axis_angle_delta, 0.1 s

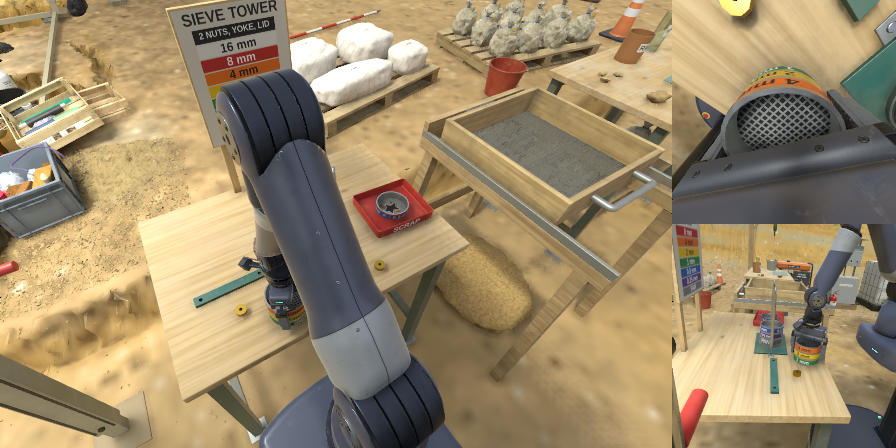R 399 2 32, -1 0 -100, 85 -53 0, 110. Base. Camera 7 112 779, 55 -35 -76, -54 -84 0

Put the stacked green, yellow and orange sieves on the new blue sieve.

position: 0.0 0.1 -0.9; rotation: -0.04 -1.00 0.04 0.2
base: 0.0 0.0 0.0
